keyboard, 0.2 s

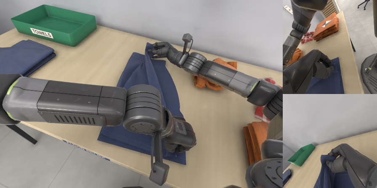R 67 372 572, -93 31 20, 21 0 98, 0, tips 17 46 121, 24 59 126, 4 56 124, -12 52 122, -27 54 109. L 124 409 133, 0 100 0, -100 0 -9, 0, tips 17 -46 122, 20 -59 126, 4 -52 124, -12 -49 122, -28 -51 109. Base. Head -26 41. Camera 446, 6 77 63, 100 -8 0

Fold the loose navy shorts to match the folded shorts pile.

R> d1 f1 L> f3
